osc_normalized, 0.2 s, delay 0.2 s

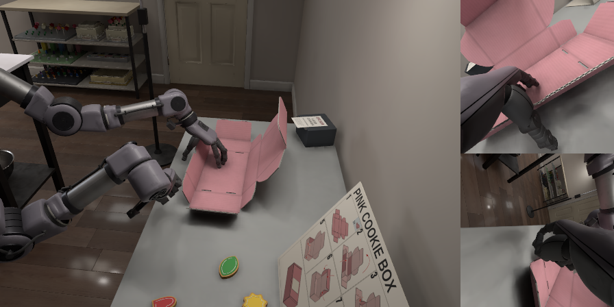R 504 -118 844, 50 2 -86, -3 100 0, 0, tips 32 78 95, 26 110 121, 5 40 64, -11 38 59, -27 36 54. L 666 66 818, -9 -6 -99, -83 56 4, 96, tips 15 19 120, 25 -101 126, 5 -111 122, -16 -107 122, -40 -102 103. Base. Camera 304 -843 1506, 37 74 -56, 90 -44 2

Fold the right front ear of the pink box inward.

[0.133, -0.072, -0.035, 0.000, 0.000, 0.000, 1.00, 0.000, 0.000, 0.000, 0.000, 0.000, 0.000, 0.000, 0.000, 0.000, 0.000, 0.000, 0.000, 0.000, 0.000, 0.000, 0.000, 0.000, 0.000, 0.000, 0.000, 0.000, -1.00, 0.000, 0.000, 0.000, 0.000, 0.000, 0.000, 0.000, 0.000, 0.000, 0.000, 0.000, 0.000, 0.000, 0.000, 0.000, 0.000, 0.000, 0.000]
